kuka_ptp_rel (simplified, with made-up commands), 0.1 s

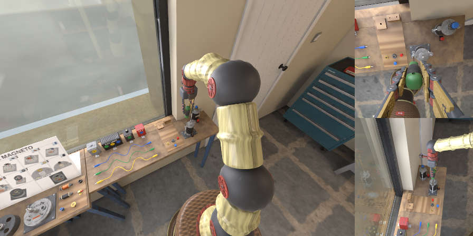R joints 4 19 19 84 0 58 167, 648 -42 291, 0 0 -100, 16 -99 0, 31. Torso joints 284. Camera 53 173 952, 63 -16 -76, -24 -97 0

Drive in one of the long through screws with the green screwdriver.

PTP_REL {A1 -0.01, A2 -0.13, A3 -0.02, A4 0.04, A5 -0.04, A6 0.09, A7 -4.95}
GRIP(18.2)
